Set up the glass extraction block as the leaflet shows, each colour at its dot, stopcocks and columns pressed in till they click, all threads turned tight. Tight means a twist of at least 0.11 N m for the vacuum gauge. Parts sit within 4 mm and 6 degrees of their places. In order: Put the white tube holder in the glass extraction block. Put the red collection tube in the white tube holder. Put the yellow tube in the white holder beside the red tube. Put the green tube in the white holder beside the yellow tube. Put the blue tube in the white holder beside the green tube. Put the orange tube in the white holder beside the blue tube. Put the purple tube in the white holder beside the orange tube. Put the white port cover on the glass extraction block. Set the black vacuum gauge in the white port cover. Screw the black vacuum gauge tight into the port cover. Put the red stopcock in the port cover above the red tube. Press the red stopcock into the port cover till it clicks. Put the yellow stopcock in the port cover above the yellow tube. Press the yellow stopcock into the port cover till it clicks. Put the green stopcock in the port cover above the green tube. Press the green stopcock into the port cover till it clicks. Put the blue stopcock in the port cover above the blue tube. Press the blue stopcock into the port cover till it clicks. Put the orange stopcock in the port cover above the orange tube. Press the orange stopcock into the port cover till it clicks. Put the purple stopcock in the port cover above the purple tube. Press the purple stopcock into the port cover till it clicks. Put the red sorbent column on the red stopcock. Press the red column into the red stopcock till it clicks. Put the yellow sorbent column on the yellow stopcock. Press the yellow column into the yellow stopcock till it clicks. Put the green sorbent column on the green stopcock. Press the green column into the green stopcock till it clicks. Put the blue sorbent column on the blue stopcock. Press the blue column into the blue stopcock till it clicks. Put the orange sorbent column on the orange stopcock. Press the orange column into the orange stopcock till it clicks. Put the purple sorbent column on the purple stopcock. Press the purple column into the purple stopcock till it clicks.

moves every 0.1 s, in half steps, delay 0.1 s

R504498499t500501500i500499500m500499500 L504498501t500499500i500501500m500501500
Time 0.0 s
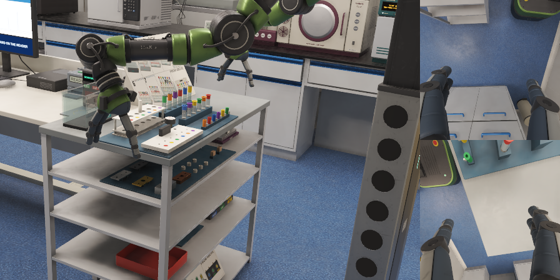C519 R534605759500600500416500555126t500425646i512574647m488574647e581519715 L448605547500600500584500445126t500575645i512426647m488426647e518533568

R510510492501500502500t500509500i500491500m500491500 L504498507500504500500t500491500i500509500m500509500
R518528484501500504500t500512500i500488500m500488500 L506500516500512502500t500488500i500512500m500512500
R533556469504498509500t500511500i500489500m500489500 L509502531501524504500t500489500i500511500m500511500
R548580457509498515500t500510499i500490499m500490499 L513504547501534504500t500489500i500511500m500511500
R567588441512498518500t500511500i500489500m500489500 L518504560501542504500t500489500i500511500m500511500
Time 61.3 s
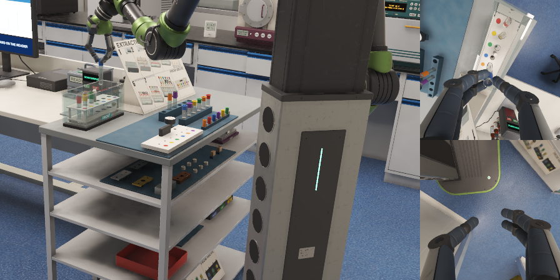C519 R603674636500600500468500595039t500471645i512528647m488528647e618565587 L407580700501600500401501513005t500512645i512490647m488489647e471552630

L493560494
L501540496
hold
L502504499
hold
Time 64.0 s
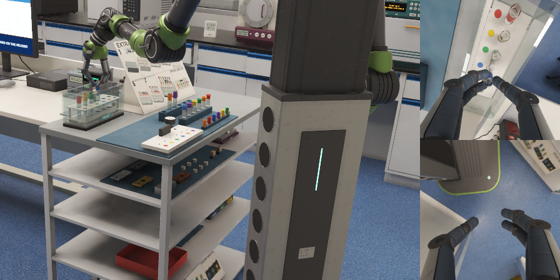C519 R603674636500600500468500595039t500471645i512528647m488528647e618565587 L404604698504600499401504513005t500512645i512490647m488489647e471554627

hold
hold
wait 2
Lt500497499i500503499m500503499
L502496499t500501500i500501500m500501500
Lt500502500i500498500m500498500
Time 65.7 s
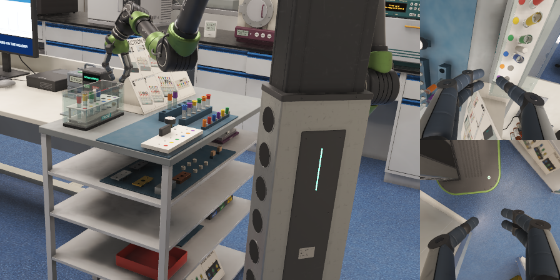C519 R603674636500600500468500595039t500471645i512528647m488528647e618565587 L425597702502600500405502530020t500519646i512482647m488482647e480559624

L630512523502532500500
L630516523502532500500
L628520522502532500500
L624522523500530500500
L618522522500528500500
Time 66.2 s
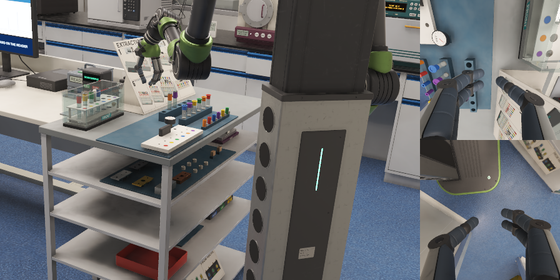C519 R603674636500600500468500595039t500471645i512528647m488528647e618565587 L453600708500600500414500552020t500519646i512482647m488482647e492563619

L596520518500524500500
L573516512502518500500
L542510506
hold
L504500499500502498500
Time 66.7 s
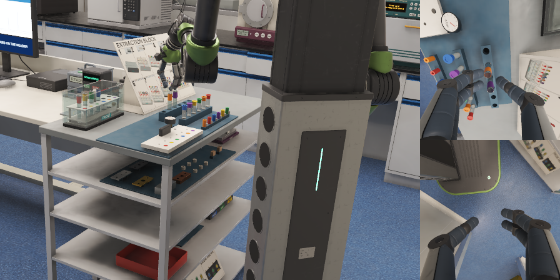C519 R603674636500600500468500595039t500471645i512528647m488528647e618565587 L470603711500600500423500563020t500519646i512482647m488482647e498565617

hold
hold
L500498498500500500500
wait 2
L500514498
L499530498
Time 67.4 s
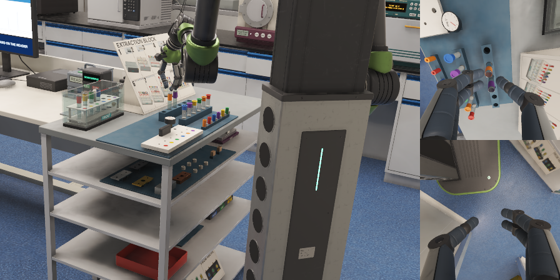C519 R603674636500600500468500595039t500471645i512528647m488528647e618565587 L470604711500600500423500564020t500519646i512482647m488482647e498565617

L499542498
L499540498
L501528496
hold
hold
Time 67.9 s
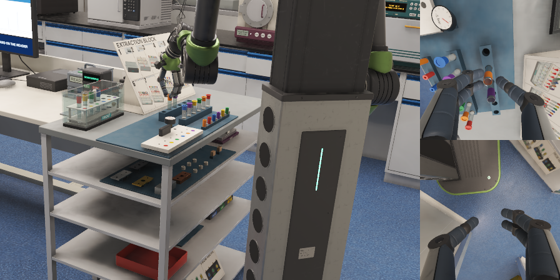C519 R603674636500600500468500595039t500471645i512528647m488528647e618565587 L470611711500600500423500564020t500519646i512482647m488482647e498565616

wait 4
L499500498
hold
hold
hold
Lt500495500i500505500m500505500
Li500506500m500506500
Lt500494500i500506500
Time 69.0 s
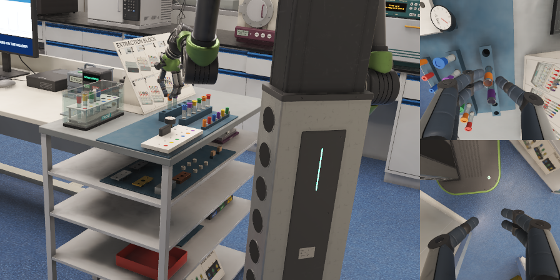C519 R603674636500600500468500595039t500471645i512528647m488528647e618565587 L469611711500600500423500564016t500517646i512484647m488484647e498566615

Lt500494500i500506500m500506500
Lt500494500i500506500m500506500
Lt500500499i500506499m500501499
Lt500496498i500503498m500504498
Lt500493496i500504497m500506497
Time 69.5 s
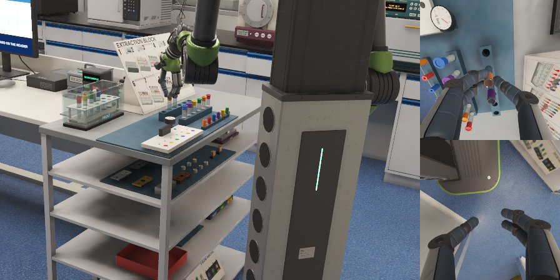C519 R603674636500600500468500595039t500471645i512528647m488528647e618565587 L469611711500600500423500564007t500513647i512490648m488488648e498566615

L500494500t500493497i500502498m500505498
L500476498t500494498i500503499
L500456498
L497440497
L490434498
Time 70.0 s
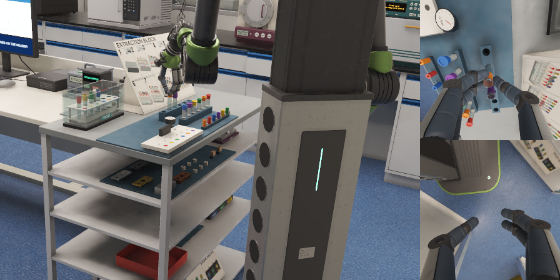C519 R603674636500600500468500595039t500471645i512528647m488528647e618565587 L469608711500600500423500564006t500512645i512490647m488489647e498565616

L468430496
L441428495500498500500
L413428492
L395430492
L385432489500498500500
